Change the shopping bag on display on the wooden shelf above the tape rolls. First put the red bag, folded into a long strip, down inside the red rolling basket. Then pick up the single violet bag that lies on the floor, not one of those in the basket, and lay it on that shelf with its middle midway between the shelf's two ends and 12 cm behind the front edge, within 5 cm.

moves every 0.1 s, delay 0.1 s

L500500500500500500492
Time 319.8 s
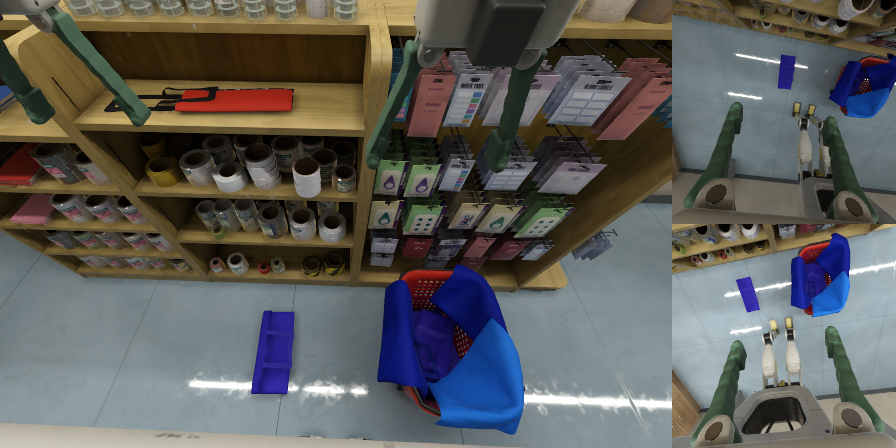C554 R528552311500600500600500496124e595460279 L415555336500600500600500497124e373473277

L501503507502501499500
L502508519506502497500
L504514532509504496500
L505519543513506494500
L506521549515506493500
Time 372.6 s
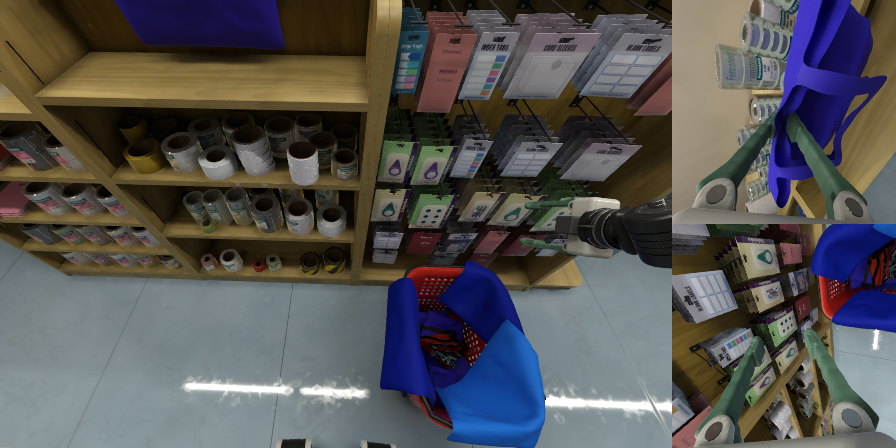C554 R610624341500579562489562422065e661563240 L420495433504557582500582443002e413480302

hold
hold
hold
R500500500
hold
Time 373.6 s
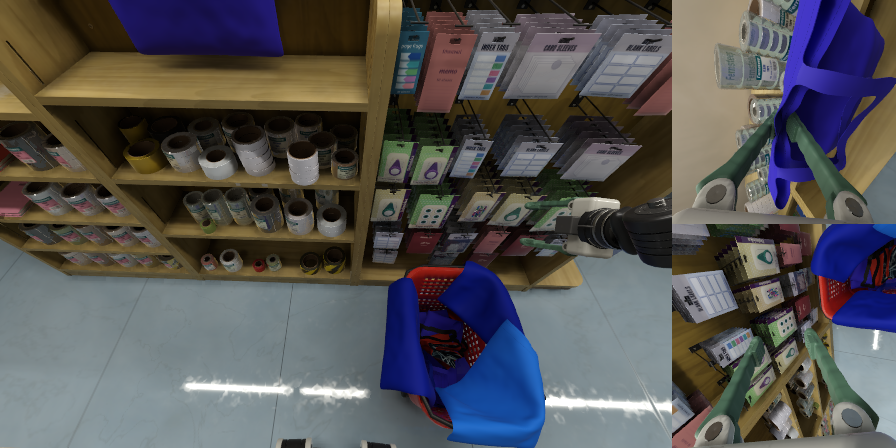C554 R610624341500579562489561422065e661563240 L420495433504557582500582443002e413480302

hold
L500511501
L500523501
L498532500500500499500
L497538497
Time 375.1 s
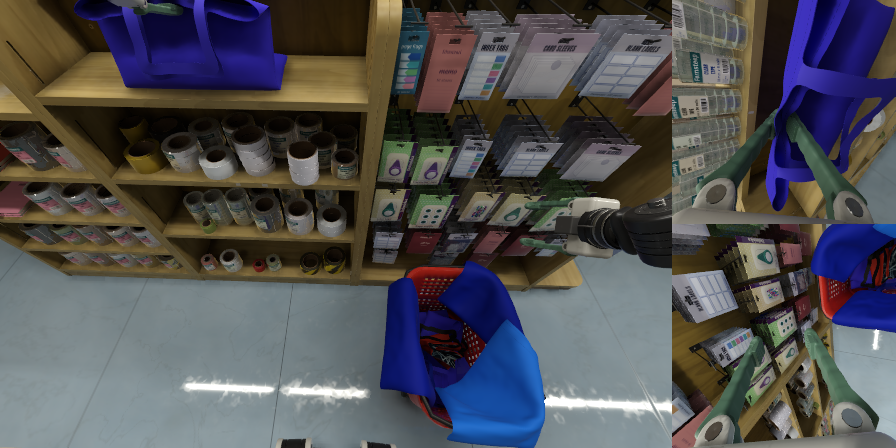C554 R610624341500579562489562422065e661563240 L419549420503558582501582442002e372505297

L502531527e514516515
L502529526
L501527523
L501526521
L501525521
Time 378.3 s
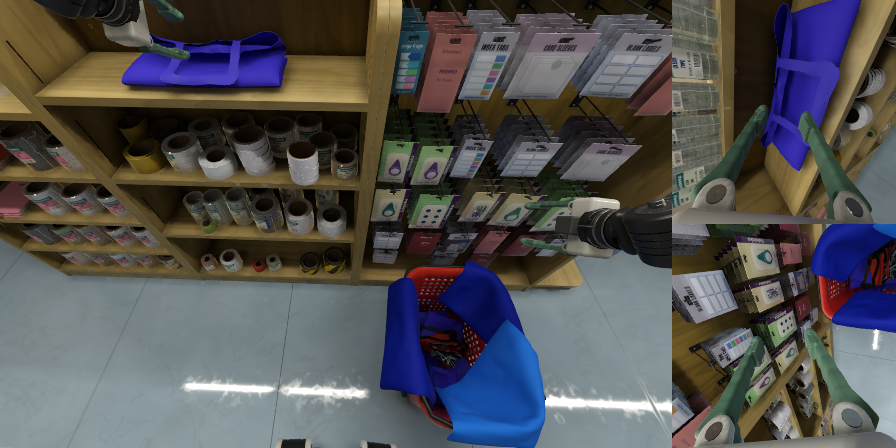C554 R610624341500579562489561422065e661563240 L419553405503557582501582443050e362507289

L499489479e493493490
L500495490
hold
L500500501
hold
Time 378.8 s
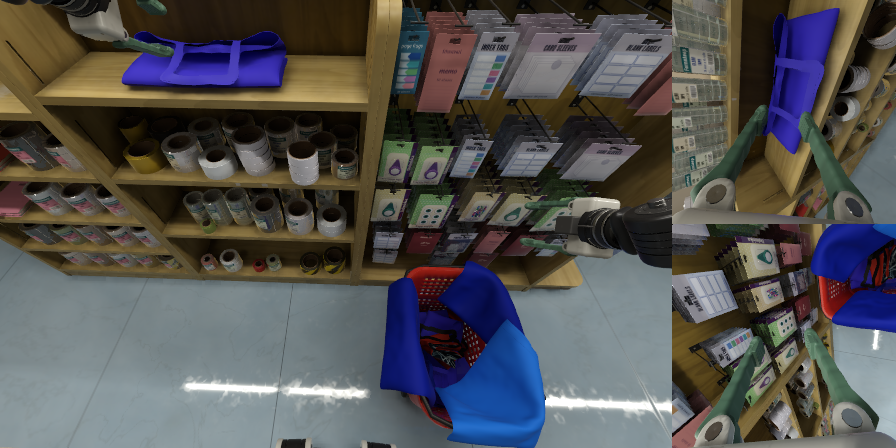C554 R610624341500579562489561422065e661563240 L418549397503558582501582442050e360505286

hold
hold
L500500500
hold
hold
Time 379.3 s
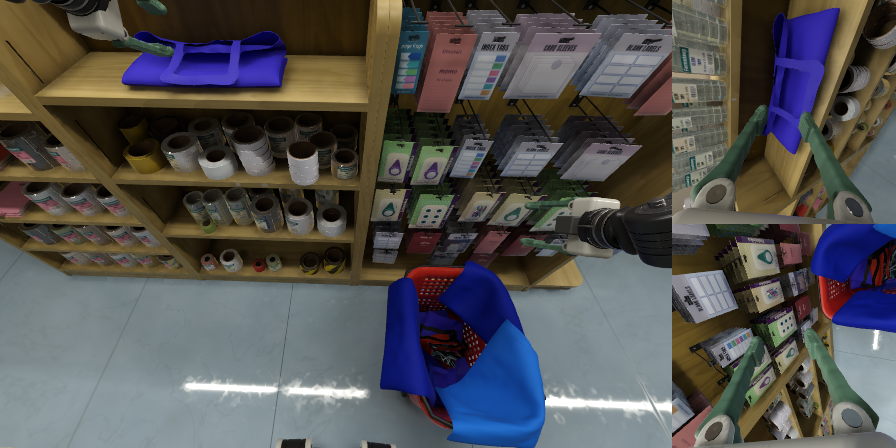C554 R610624341500579562489561422065e661563240 L418549398503558582501582442050e360505286

hold
hold
hold
hold
hold
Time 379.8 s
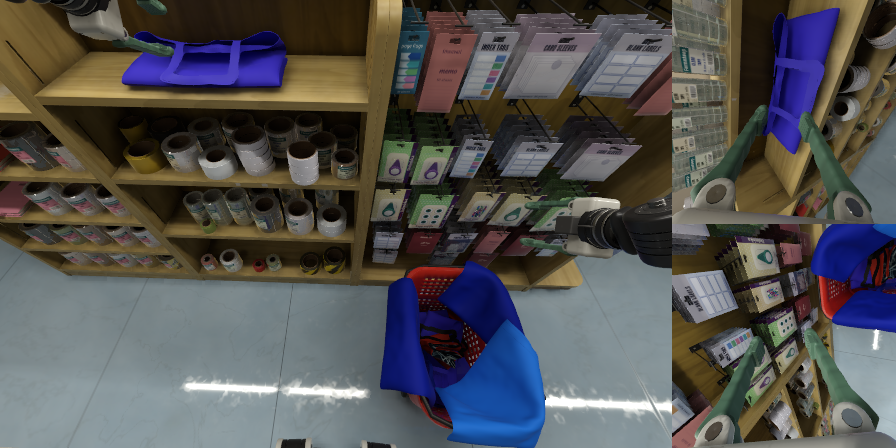C554 R610624341500579562489561422065e661563240 L418549398503558582501582442050e360505286

done
